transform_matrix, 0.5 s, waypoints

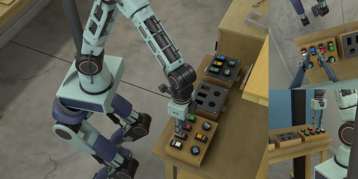R 429 -162 99, 0 0 -100, 21 98 0, 31. Camera 549 -845 1165, -25 59 -77, 96 28 -9
matrix: -0.977 0.212 0.005 0.429 0.212 0.977 0.002 -0.162 -0.004 0.003 -1.000 0.099; gripper: 0.031

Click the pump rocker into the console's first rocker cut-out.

matrix: -0.977 0.211 -0.003 0.429 0.211 0.977 0.002 -0.164 0.004 0.002 -1.000 0.064
